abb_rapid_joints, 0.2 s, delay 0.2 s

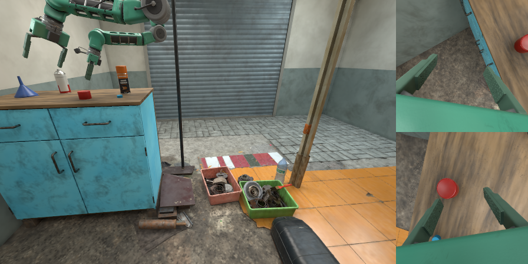R joints -30 -51 43 98 158 76 -20, 319 -52 1034, 38 21 -90, 49 -87 0, 88. L joints -5 -61 40 121 151 83 -59, 331 230 1135, 50 5 -86, -55 -75 -36, 102. Torso joints 576. Base. Camera -254 1060 1128, -8 -91 -40, -100 9 -1
T_ROB_R: MoveAbsJ [-30.5,-51.2,42.8,98.2,158.0,75.6,-19.6], vmax, fine, tool0;
T_ROB_R: g_MoveTo 88.0;
T_ROB_L: MoveAbsJ [-4.6,-61.4,39.9,121.4,150.9,83.1,-59.2], vmax, fine, tool0;
T_ROB_L: g_MoveTo 101.6;
Set_torso [576.0];
Set_base [0.0,0.0,0.0];

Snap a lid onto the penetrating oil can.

T_ROB_R: MoveAbsJ [-40.8,-45.9,39.6,93.3,154.2,69.5,-4.8], vmax, fine, tool0;
T_ROB_L: MoveAbsJ [-4.4,-61.1,40.0,121.2,150.6,83.2,-59.3], vmax, fine, tool0;
